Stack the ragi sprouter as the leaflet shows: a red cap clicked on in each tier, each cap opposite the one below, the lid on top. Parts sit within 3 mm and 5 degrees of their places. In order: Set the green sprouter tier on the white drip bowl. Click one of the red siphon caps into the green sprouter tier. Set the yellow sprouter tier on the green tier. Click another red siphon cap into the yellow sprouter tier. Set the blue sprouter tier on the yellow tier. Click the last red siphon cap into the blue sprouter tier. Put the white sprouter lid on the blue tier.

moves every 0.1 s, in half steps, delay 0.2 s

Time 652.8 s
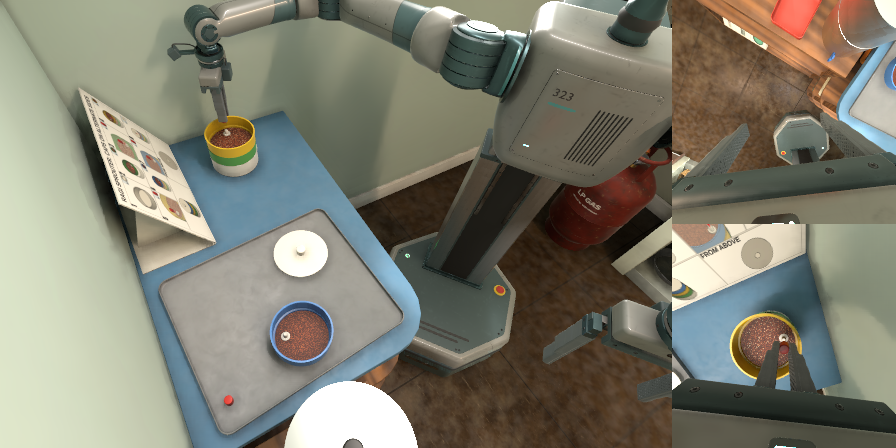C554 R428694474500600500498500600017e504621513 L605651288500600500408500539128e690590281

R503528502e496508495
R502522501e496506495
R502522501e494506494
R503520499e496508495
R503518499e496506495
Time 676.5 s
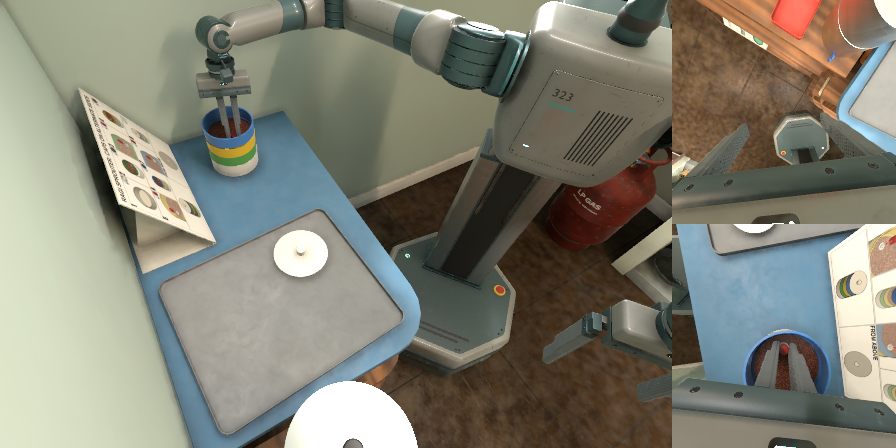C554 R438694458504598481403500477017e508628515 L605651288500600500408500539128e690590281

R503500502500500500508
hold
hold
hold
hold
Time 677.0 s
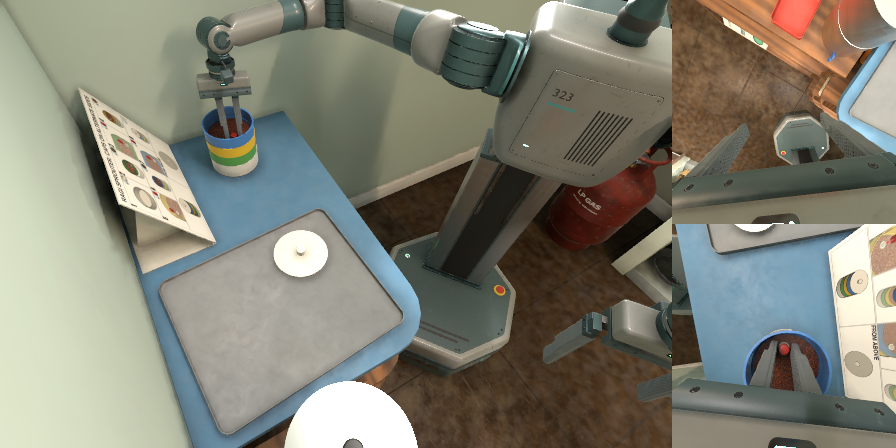C554 R438695458504598480403499477025e508628515 L605651288500600500408500539128e690590281

R504478500
R505458499
R510436492e492484498
R518428478503500499515e491488495
R536446451504500500500
R552476424506500501500
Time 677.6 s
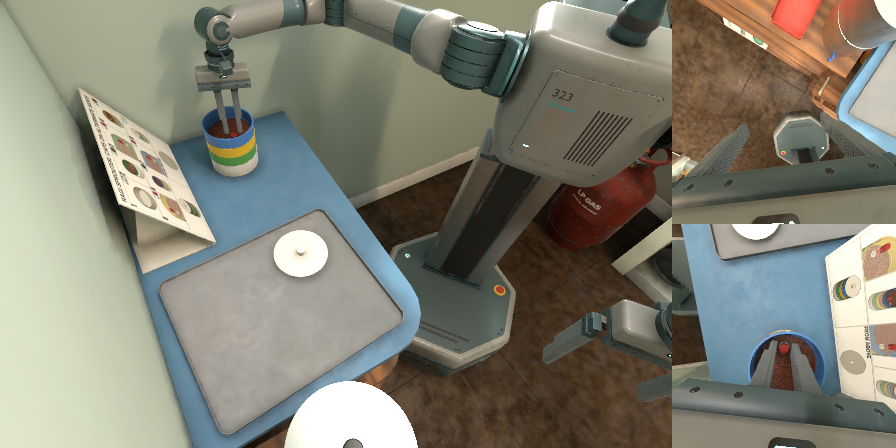C554 R438688457504598481403499477025e508626516 L605651288500600500408500539128e690590281

R567510405506500501500
R574532393506498501500e470498473
R579542386506498501500e462498466
R580546384507500500500e450492454
R581546385507500500500e444490446
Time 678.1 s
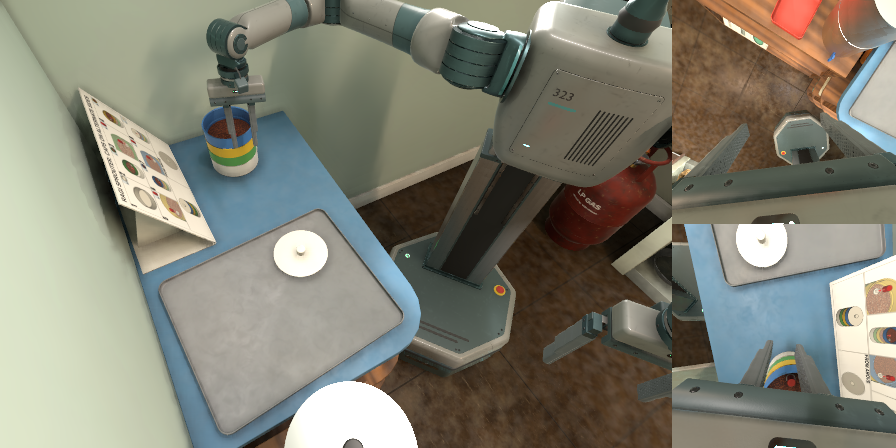C554 R451686438503599486403499476040e504624513 L605651288500600500408500539128e690590281

R580548387506500501500e436484432
R580548384506500501500e428480418
R580548384506500501500e421470402
R580546384506500501500e417468384
R578548388508500502500
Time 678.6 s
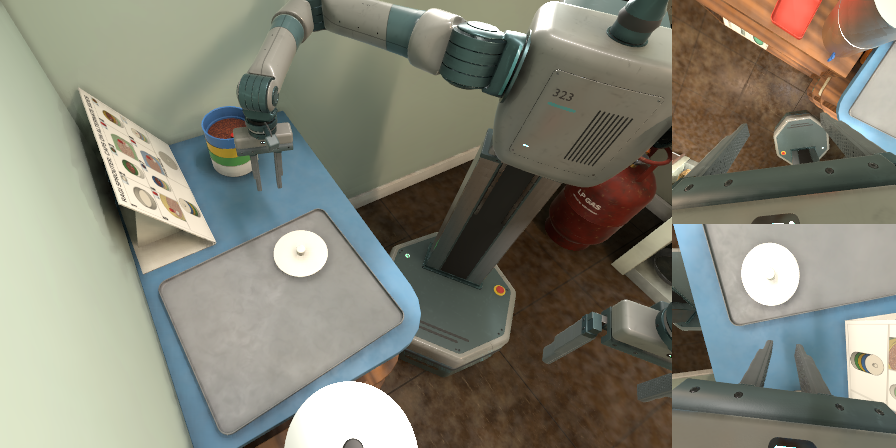C554 R468698412502600493403500477040e492621501 L605651288500600500408500539128e690590281

R574548393506500501500
R569548402506500501500
R556540424504500500500
R540530447
R523516472
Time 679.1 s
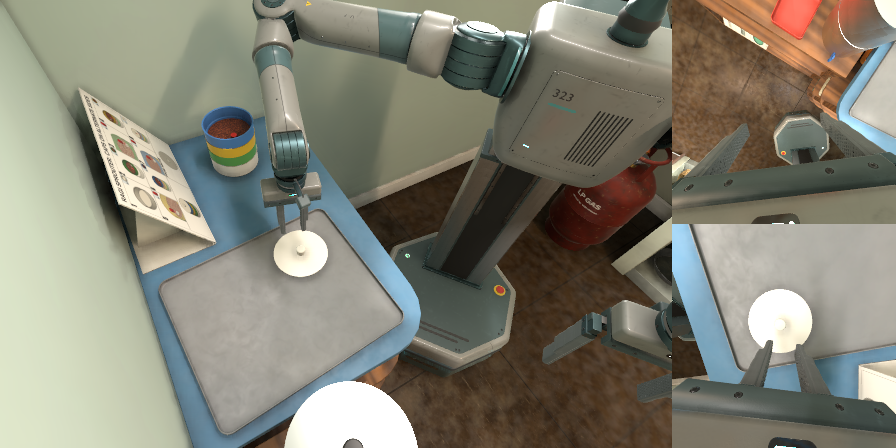C554 R483708390500600499403500477040e474614471 L605651288500600500408500539128e690590281

hold
hold
hold
hold
hold
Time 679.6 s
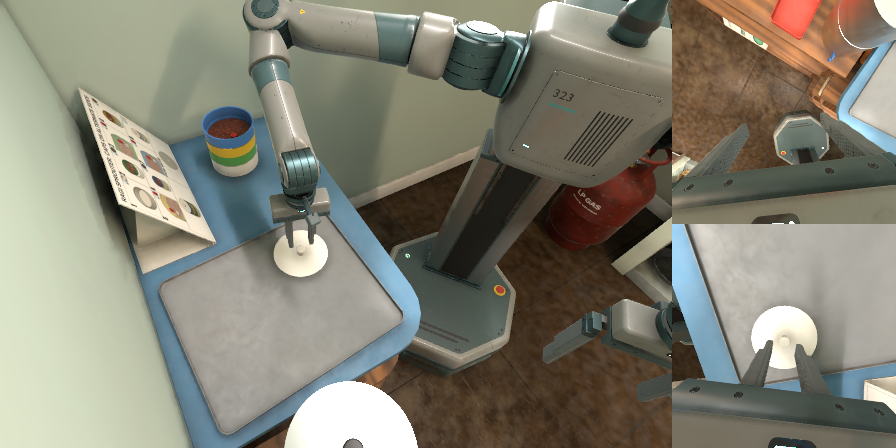C554 R488712382500600500403500477040e470612459 L605651288500600500408500539128e690590282

hold
R502512501
R501528498
R501540498
R501542498
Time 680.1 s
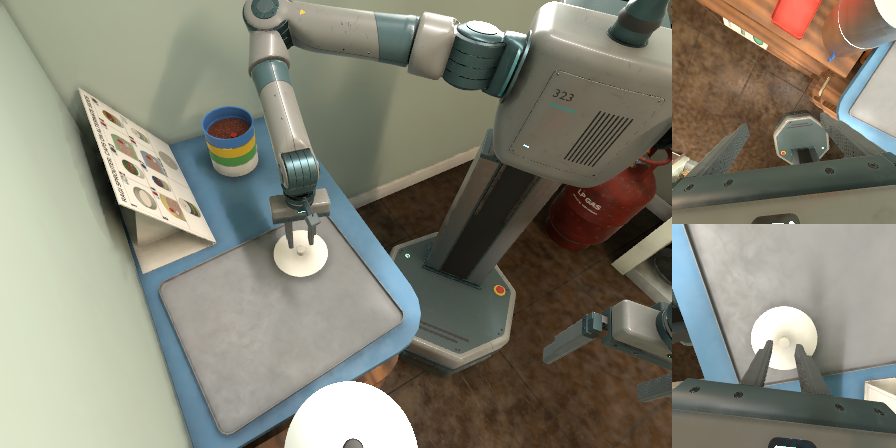C554 R488713382500600499403500477040e470612459 L605651288500600500408500539128e690590282

R502536501
R503526502
R503514502e501510491
R502506501e500510493
R502502501e500508496
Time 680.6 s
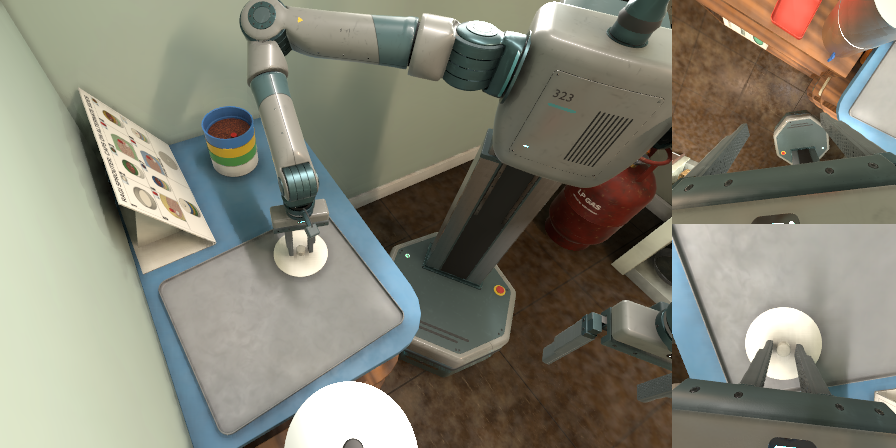C554 R488722382500600500403500477040e469613455 L605651288500600500408500539128e690590282

hold
hold
R502498501500500500460
hold
hold
